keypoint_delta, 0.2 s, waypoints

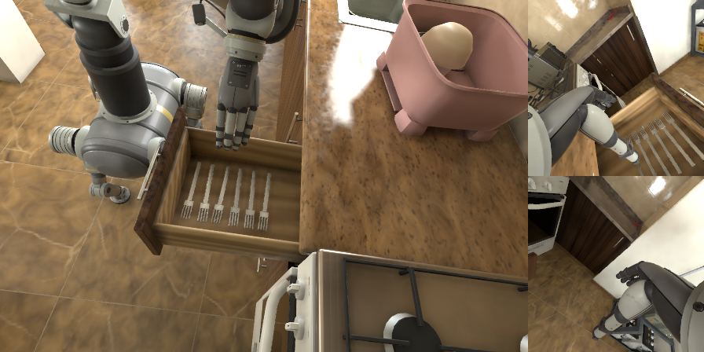R -390 312 286, 0 100 0, -10 0 -100, 81, tips 13 -10 103, 18 89 104, 3 90 105, -11 90 102, -24 88 86. L -15 383 338, -6 100 4, 6 -4 100, 81, tips 13 10 103, 18 -89 104, 3 -89 105, -11 -90 102, -24 -88 86. Camera 684, 12 85 51, 99 -14 0

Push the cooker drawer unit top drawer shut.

R500500500 L465513472483498500487498500
